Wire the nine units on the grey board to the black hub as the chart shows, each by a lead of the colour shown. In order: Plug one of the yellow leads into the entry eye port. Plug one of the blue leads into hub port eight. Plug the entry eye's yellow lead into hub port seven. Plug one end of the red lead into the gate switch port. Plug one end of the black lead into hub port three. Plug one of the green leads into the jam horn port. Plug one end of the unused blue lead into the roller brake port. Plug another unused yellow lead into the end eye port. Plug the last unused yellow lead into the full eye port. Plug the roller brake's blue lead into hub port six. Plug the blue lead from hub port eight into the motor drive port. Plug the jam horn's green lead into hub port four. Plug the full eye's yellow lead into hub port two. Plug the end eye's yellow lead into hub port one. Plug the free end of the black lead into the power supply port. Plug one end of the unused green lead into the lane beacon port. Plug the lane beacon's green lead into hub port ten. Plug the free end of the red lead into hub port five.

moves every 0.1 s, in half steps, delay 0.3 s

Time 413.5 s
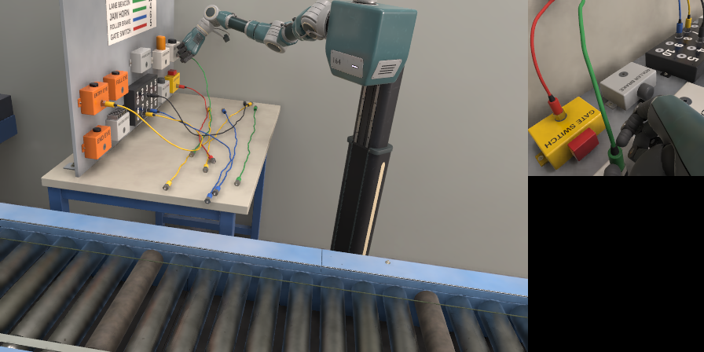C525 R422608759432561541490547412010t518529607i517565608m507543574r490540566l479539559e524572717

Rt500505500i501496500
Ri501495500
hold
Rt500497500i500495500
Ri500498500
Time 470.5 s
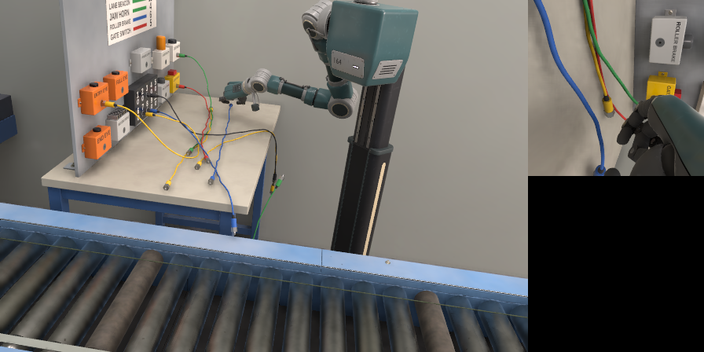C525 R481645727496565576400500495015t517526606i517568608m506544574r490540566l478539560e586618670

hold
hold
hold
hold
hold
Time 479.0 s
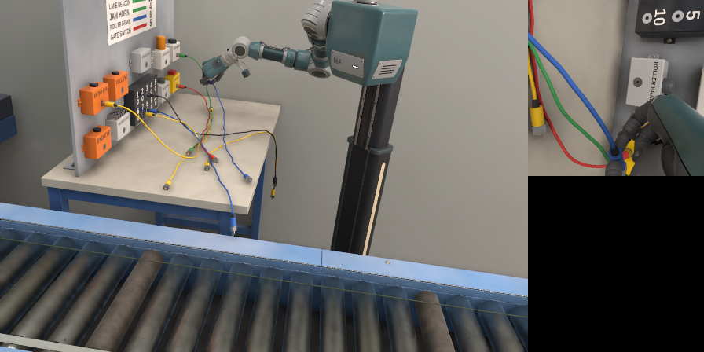C525 R452627735472573562420518443003t518533607i519558609m507545563r490543556l478542551e565591712

R474504458506462499500t502517490i503484489
R476508462506462499500t502516491
R478514466507462500500t502519488i504482487
R476516469509464502500t502518489i503482488
R474514475509464502500i503483489
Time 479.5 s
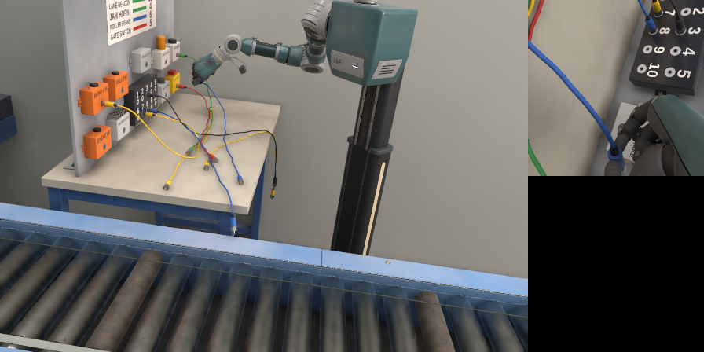C525 R443626724454571553443522421004t518533607i519558609m506546562r490544555l478542550e559588715

R472514481509464502500t501516491i503485490
R470514487512462501500t502517490i504483489
R467512490512462501500t502516491i503485490r500499500
R462510494512464501500
R458512498513466500500t501516491m500499501
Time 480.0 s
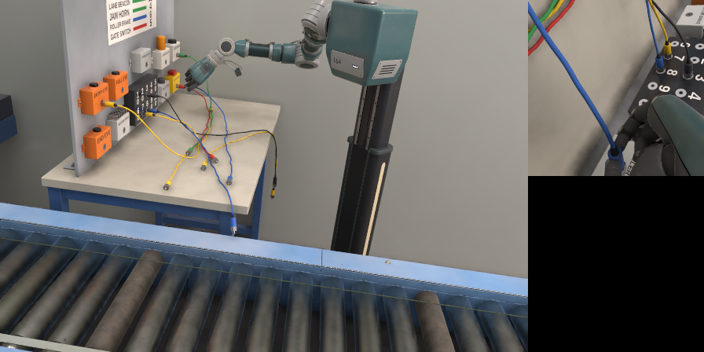C525 R436631718438566541471529409004t518533607i518558609m506546562r490544555l478542550e552586716

R460510500510476500500
R467508500504488501500
R478504499
R486500499
R494500498
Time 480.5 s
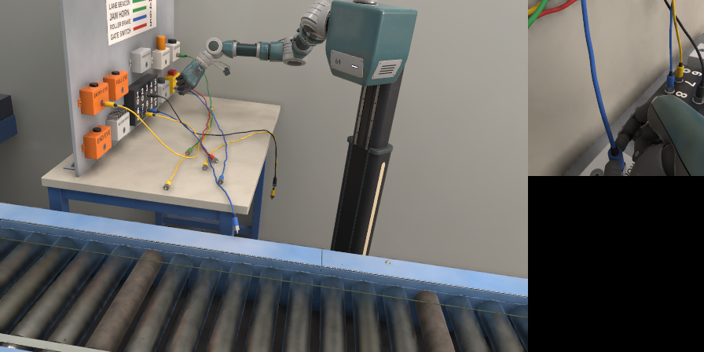C525 R425633718428563531493537407004t518533607i518558609m507545563r490543555l478542551e540585716

hold
R501498498
hold
R501498498
hold
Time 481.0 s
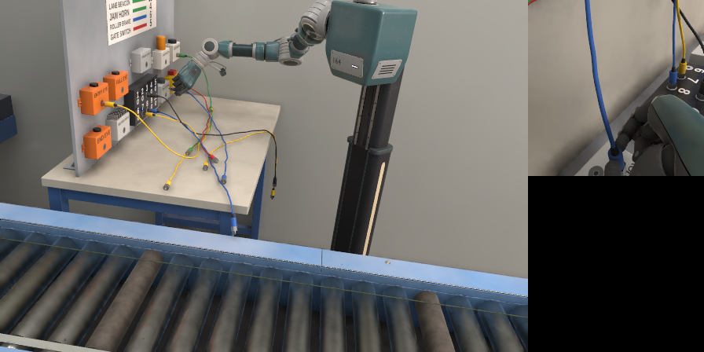C525 R423634718428563530493537407003t518533607i518558609m507545563r490543555l478542551e537585715

hold
R504498498
hold
hold
hold
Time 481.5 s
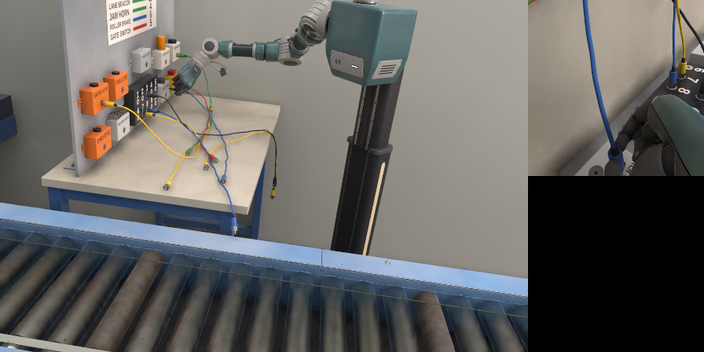C525 R423634718428563530493537407003t518533607i518558609m507545563r490543555l478542551e537585715

hold
hold
hold
hold
hold
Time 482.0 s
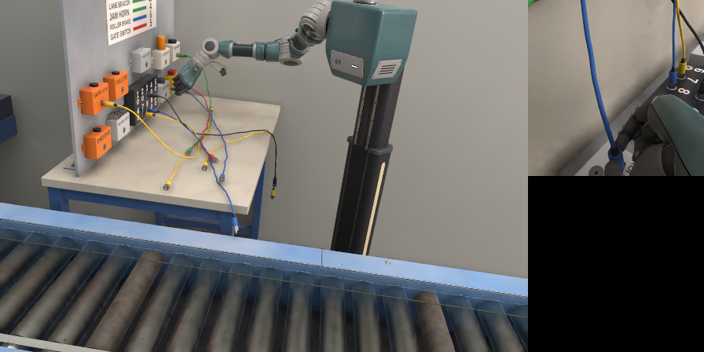C525 R423634718428563530493537407003t518533607i518558609m507545563r490543555l478542551e537585715

hold
hold
hold
hold
hold
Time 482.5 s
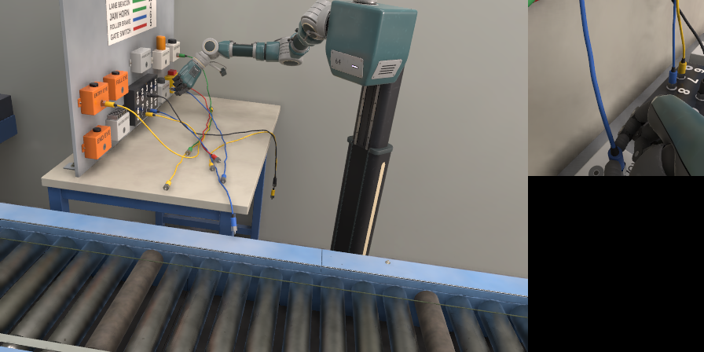C525 R423634718428563530493537407003t518533607i518558609m507545563r490543555l478542551e537585715

hold
hold
hold
hold
hold
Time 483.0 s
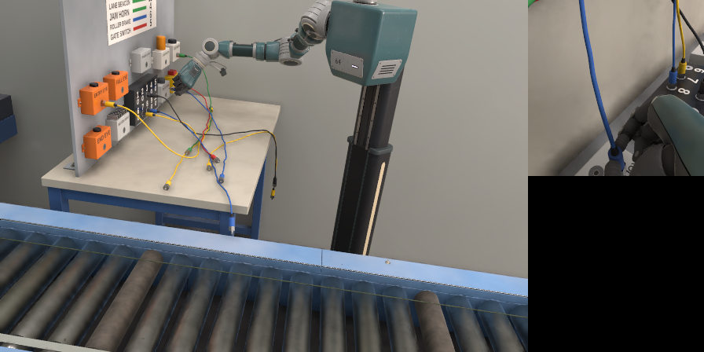C525 R423634718428563530493537407003t518533607i518558609m507545563r490543555l478542551e537585715

hold
hold
hold
hold
hold
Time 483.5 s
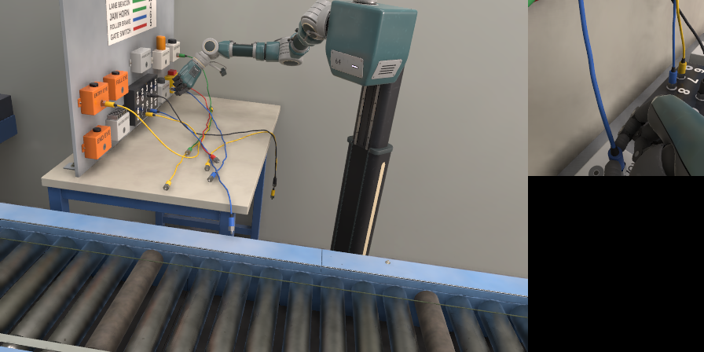C525 R423634718428563530493537407003t518533607i518558609m507545563r490543555l478542551e537585715

hold
hold
R495512504501500498500
R490526510501500496500
R485534513499500494500
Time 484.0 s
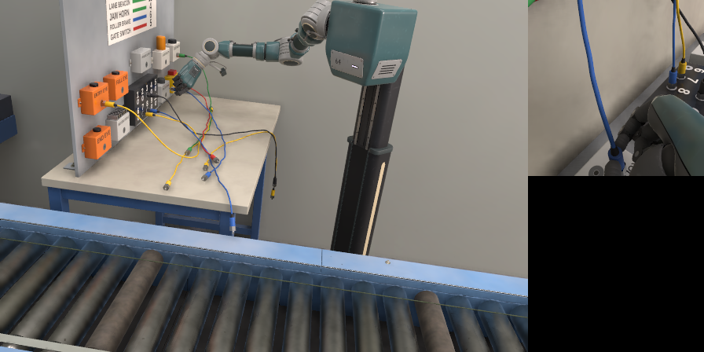C525 R423634718428563530493537407003t518533607i518558609m507545563r490543555l478542551e537585715

R487534513499500494500
R494520508
R500504500501500498500
Rt500516491i504484489
hold
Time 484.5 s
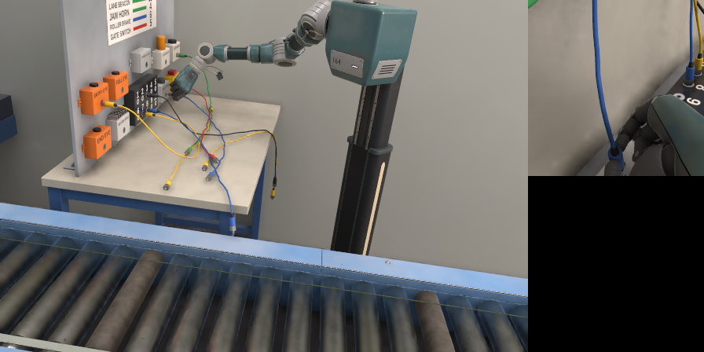C525 R420641722431566530494537407003t518533607i518558609m507545563r490543555l478542551e531586713

hold
hold
hold
hold
hold
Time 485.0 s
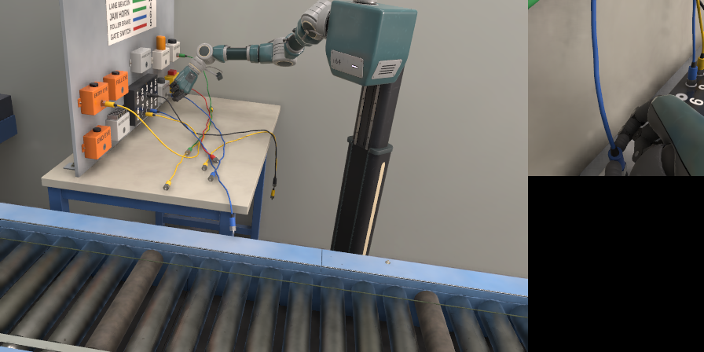C525 R420641721431566531494537407004t517533607i518558609m507545563r490543555l478542551e531585713

hold
hold
hold
hold
hold
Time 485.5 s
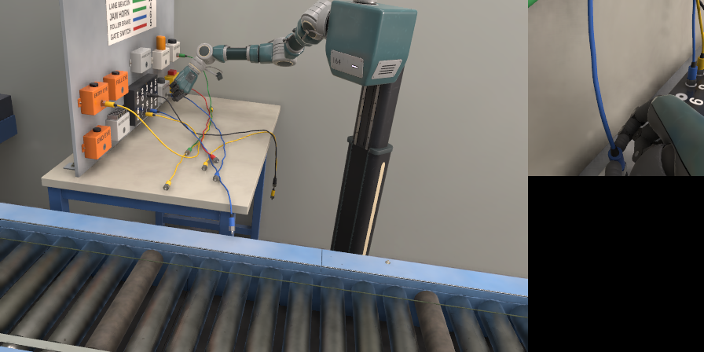C525 R420641721431566531494537407004t517533607i518558609m507545563r490543555l478542551e531585713

hold
hold
hold
hold
hold
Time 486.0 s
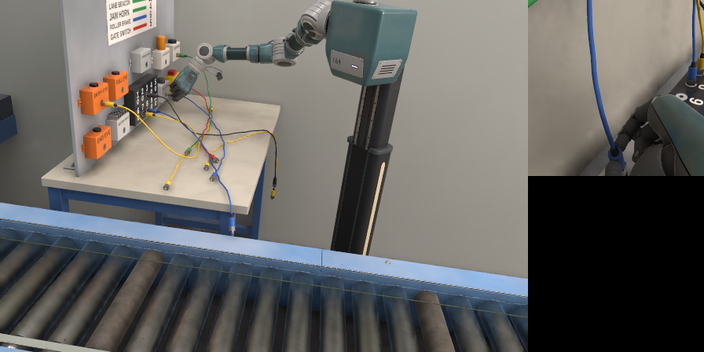C525 R420641721431566531494537407004t517533607i518558609m507545563r490543555l478542551e531585713

hold
hold
hold
hold
hold
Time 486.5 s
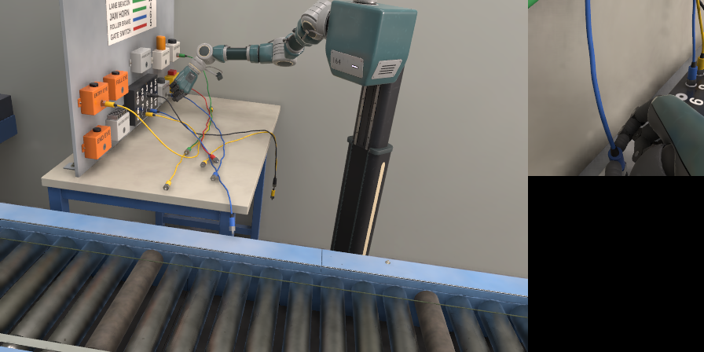C525 R420641721431566531494537407004t517533607i518558609m507545563r490543555l478542551e531585713

hold
hold
R498500499
R494500501500502500500
R493500500
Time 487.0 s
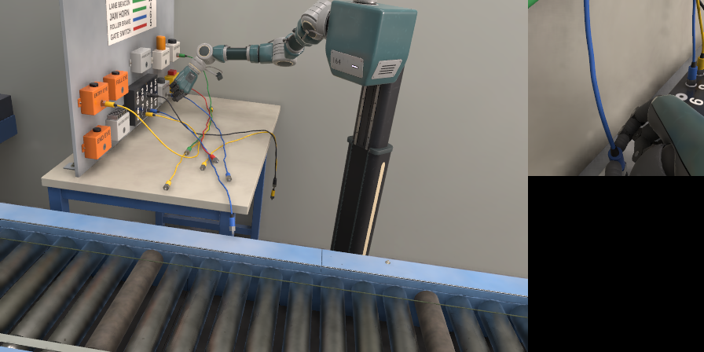C525 R420641721431566531494537407004t517533607i518558609m507545563r490543555l478542551e531585713

R493498500
R490496500t501519489i504481487
R488496499t502522486i505479484
R488496499t502525484i505477482
Rt503527481i506475479
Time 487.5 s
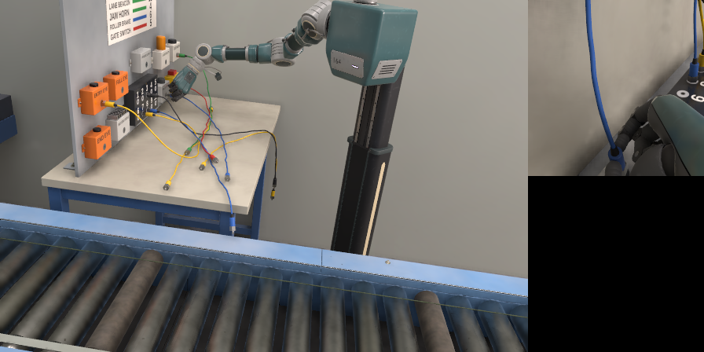C525 R419641722432566531494537407004t517533607i518558608m507545563r490543555l478542551e529585713

Rt503530478i506473476
Rt504531477i507472475
hold
hold
R490494497
